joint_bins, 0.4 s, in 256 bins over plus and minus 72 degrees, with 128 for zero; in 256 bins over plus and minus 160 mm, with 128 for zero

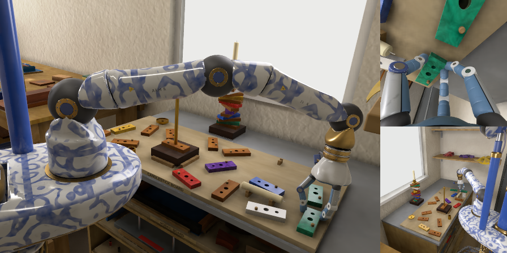R joints 27 71 -9 41 0 73 31, 586 -338 34, -14 -8 -99, 49 -87 0, 25, tips 0 -42 149, 7 7 148, -7 6 148. Torso joints 577. Base. Camera -49 -721 499, 48 80 -36, 87 -49 5

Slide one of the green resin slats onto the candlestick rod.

127 122 128 134 128 128 128 18 128 128 128 128 128 128 128 128 128 128 128 128 128
